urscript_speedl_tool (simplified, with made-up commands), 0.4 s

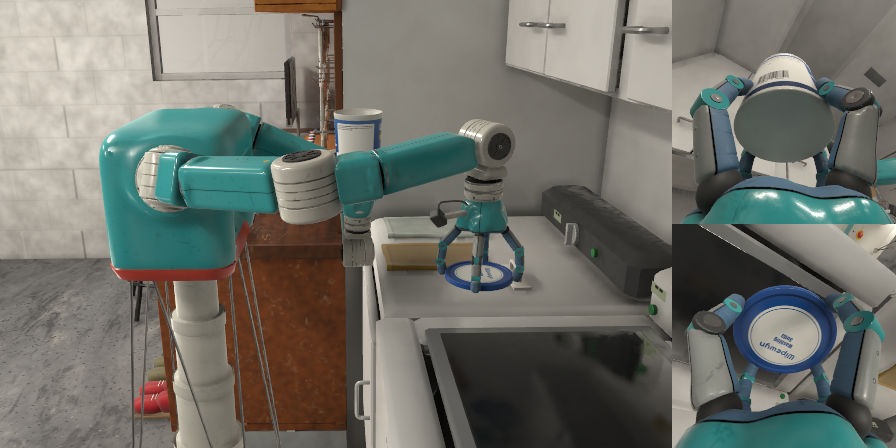R 231 405 983, 1 100 -1, 31 0 95, 104, tips 0 -59 124, 60 0 123, 0 58 123, -57 0 123. L 43 298 1366, 1 -100 -1, -97 0 -22, 87, tips 0 50 123, 49 0 123, 0 -50 123, -51 0 123. Camera 1518, 0 31 95, 100 1 0

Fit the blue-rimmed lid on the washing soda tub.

right: speedl(in_tool([0.087, 0.095, -0.195, 0.00, 0.00, 0.00]), a=5)
right: rq_move(75)
right: set_thumb([0.000, 0.000, 0.000])
right: set_index([0.000, 0.000, 0.000])
right: set_middle([0.000, 0.000, 0.000])
right: set_ring([0.000, 0.000, 0.000])
left: speedl(in_tool([0.000, 0.000, 0.000, 0.00, 0.00, 0.00]), a=5)
left: rq_move(110)
left: set_thumb([0.000, 0.000, 0.000])
left: set_index([0.000, -0.001, 0.000])
left: set_middle([0.000, 0.000, 0.000])
left: set_ring([0.000, -0.003, 0.000])
